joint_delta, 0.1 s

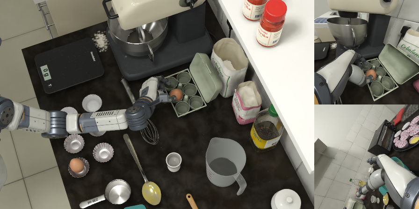R joints 17 40 -48 138 -24 -41 159, 414 15 1110, 38 92 14, 92 -36 -12, 96, tips 15 -12 123, 21 106 124, 4 106 125, -13 107 122, -28 104 102. L joints 11 19 22 87 141 82 -61, 391 564 883, 46 49 -74, 67 -74 -8, 22, tips 15 -21 124, 15 -73 125, 6 -43 74, -10 -40 66, -21 -39 59. Torso joints 603. Camera 717 -130 2433, -20 37 -91, 91 41 -4

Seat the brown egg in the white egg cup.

L521505489422483459537503t500502500i500498500m500500500r500500500l500500501
